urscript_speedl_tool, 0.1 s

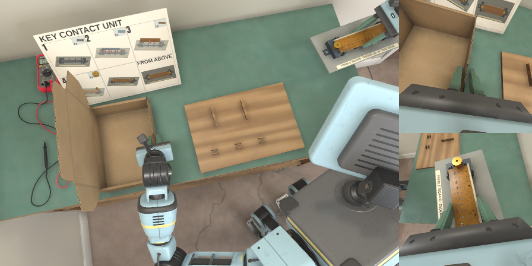R 582 890 573, -61 76 -24, -37 -1 93, 53. L -150 978 223, -15 73 67, 98 1 21, 17. Base. Camera 1049, 1 97 24, 100 -1 0

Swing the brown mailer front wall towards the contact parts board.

speedl(in_tool([0.000, 0.000, 0.000, 0.00, 0.00, 0.00]), a=5) # right
rq_move(155) # right
speedl(in_tool([0.000, 0.000, 0.000, 0.00, 0.00, 0.00]), a=5) # left
rq_move(255) # left
set_base([0.000, 0.000, 0.00])
